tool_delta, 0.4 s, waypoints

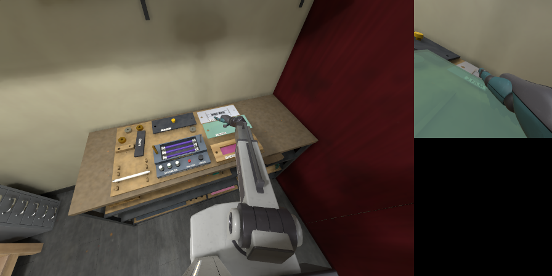R 107 807 738, -31 94 15, -29 -24 93, 0, tips 63 96 79, 21 31 63, 6 28 58, -12 25 52, -26 28 54. Base. Camera 1658, 0 80 60, 100 0 0

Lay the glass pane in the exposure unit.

R551513426502500500500t501499501i500503495m500503495r500502494l500501497 B500500500
